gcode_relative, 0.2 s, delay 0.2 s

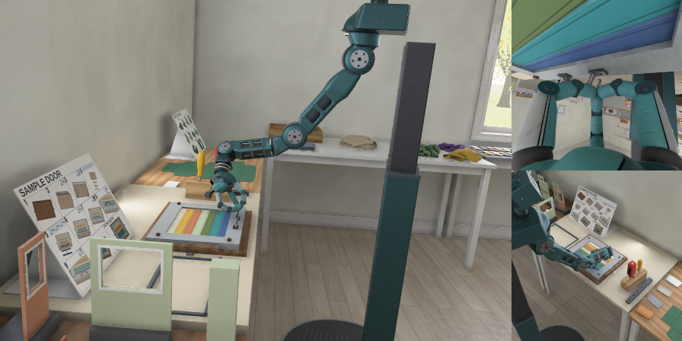R 417 200 863, -62 31 -72, -62 -75 21, 3, tips 0 -10 136, 9 5 135, -9 5 136. Base. Camera -37 1610 1379, 27 -93 -24, -96 -29 7

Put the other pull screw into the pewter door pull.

G91 G1 X-0.3 Y-0.4 Z-2.7 A0.9 B0.1 C0.0 S0.3
